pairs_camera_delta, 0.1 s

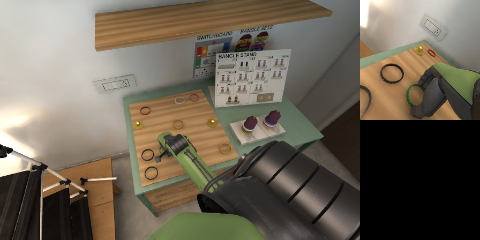R -71 140 800, 0 60 80, -47 -71 52, 55, tips 14 12 125, 21 82 126, 4 82 125, -13 78 122. Base. Head -37 53. Camera 749, 0 -60 -80

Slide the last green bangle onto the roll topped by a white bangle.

position x=+6 y=-16 z=-19 rotation rx=+1.5 ry=-0.1 rz=+0.4 grip=-15 thumb thumb_x=+1 thumb_y=+7 thumb_z=-1 index index_x=+0 index_y=-5 index_z=-1 middle middle_x=+0 middle_y=-2 middle_z=+0 ring ring_x=+0 ring_y=-1 ring_z=+0 | base forward=+0 left=+0 turn_left=+0.0
